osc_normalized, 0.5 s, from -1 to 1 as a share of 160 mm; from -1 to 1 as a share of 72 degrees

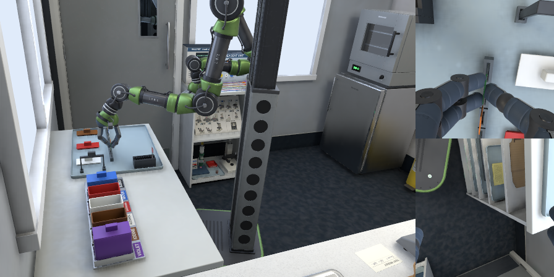R 225 -175 128, 35 18 -92, 87 31 39, 126, tips 0 -75 146, 12 74 147, -12 74 147. L 528 210 82, -6 -2 -100, 94 34 -6, 0, tips 0 7 145, 12 -7 147, -12 -7 146. Base. Camera 136 1503 746, -2 -90 -43, -100 -1 7

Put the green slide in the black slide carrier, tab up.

[0.000, 0.000, 0.000, 0.000, 0.000, 0.000, -1.00, 0.000, 0.000, 0.000, 0.000, 0.000, 0.000, 0.000, 0.000, 0.000, -0.098, 0.010, 0.446, 0.013, 0.008, 0.001, 1.00, 0.000, -0.027, -0.014, 0.000, 0.019, -0.014, 0.000, 0.019, -0.014, 0.000, 0.000, 0.000]
